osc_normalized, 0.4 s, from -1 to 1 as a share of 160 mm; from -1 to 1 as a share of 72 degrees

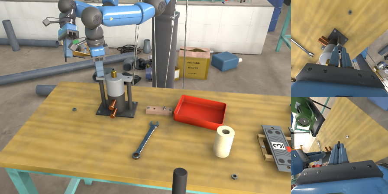R 609 -162 225, 58 34 -74, -18 -84 -52, 5. L 628 10 186, 0 0 -100, -71 -70 0, 12. Base. Camera 1307 555 662, -73 -36 -58, -43 90 -2

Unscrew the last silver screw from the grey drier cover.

[0.000, 0.000, 0.000, 0.000, 0.000, 0.000, 1.00, -0.002, 0.001, 0.002, 0.000, 0.000, 0.074, 0.43, 0.000, 0.000, 0.000]
